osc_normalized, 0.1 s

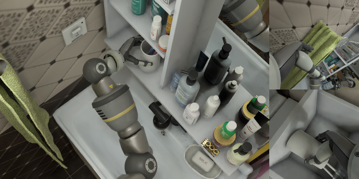R 670 -518 1149, -18 -92 -34, 98 -17 -7, 59, tips 13 4 105, 18 76 106, 3 75 105, -10 73 102, -23 75 92. L 381 -80 1507, 29 -94 -14, -95 -30 6, 81, tips 13 10 103, 18 -89 104, 3 -90 105, -11 -90 102, -24 -88 86. Camera 136 -340 2186, 38 -10 -92, -21 -98 2

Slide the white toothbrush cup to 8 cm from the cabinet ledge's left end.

[0.037, 0.019, 0.002, -0.001, 0.000, 0.094, -0.09, 0.000, 0.000, 0.000, 0.000, 0.000, 0.000, 0.000, 0.000, 0.000, 0.000, 0.000, 0.000, 0.000, 0.000, 0.000, 0.000, 0.000, 0.000, 0.000, 0.000, 0.000, -1.00, 0.000, 0.000, 0.000, 0.000, 0.000, 0.000, 0.000, 0.000, 0.000, 0.000, 0.000, 0.000, 0.000, 0.000, 0.000]
